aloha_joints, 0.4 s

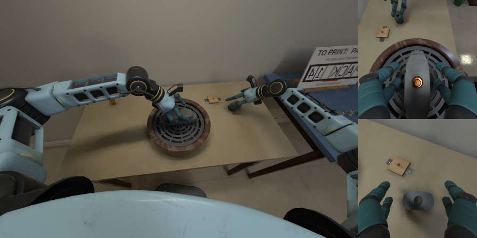R joints 60 52 -66 79 86 -50 67, 632 -258 71, 47 39 -79, 65 -76 0, 107, tips 18 -61 131, 19 61 131, -19 61 131, -19 -61 131. L joints 77 53 -83 121 -92 55 -100, 431 36 154, 14 -59 -80, -97 -24 0, 71, tips 19 43 131, 19 -43 131, -19 -42 131, -19 41 131. Torso joints 636. Base. Head 7 56. Camera 124 8 564, 55 7 -83, 12 -99 0
[1.350, 0.917, -1.440, 2.112, -1.606, 0.960, -1.740, 0.63, 0.019, 0.043, 0.131, 0.019, -0.043, 0.131, -0.019, -0.042, 0.131, -0.019, 0.041, 0.131, 1.042, 0.915, -1.157, 1.371, 1.505, -0.866, 1.168, 0.96, 0.018, -0.061, 0.131, 0.019, 0.061, 0.131, -0.019, 0.061, 0.131, -0.019, -0.061, 0.131, 0.636, 0.000, 0.000, 0.000, 0.123, 0.978]

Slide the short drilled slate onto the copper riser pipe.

[1.423, 0.938, -1.395, 2.133, -1.543, 1.029, -1.691, 0.64, 0.019, 0.044, 0.131, 0.019, -0.044, 0.131, -0.019, -0.043, 0.131, -0.019, 0.043, 0.131, 0.986, 0.878, -1.156, 1.299, 1.524, -0.810, 1.100, 0.96, 0.018, -0.061, 0.131, 0.019, 0.062, 0.131, -0.019, 0.061, 0.131, -0.019, -0.061, 0.131, 0.636, 0.000, 0.000, 0.000, 0.124, 0.978]
